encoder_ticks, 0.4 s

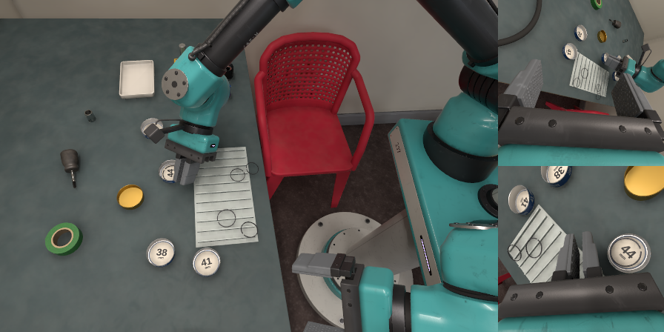R joints -11 55 84 42 32 97, 700 2 57, 19 68 -70, 86 -46 -21, 9. L joints -6 13 147 9 -37 -163, 486 249 201, 84 -18 -51, 20 -77 60, 94. Camera 601 294 631, -6 -50 -87, -100 -3 8
1924,2673,3001,2531,2414,3154,9,1980,2198,3717,2150,1626,196,94

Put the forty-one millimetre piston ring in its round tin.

1919,2677,3000,2505,2494,3011,9,1981,2198,3717,2150,1626,196,94
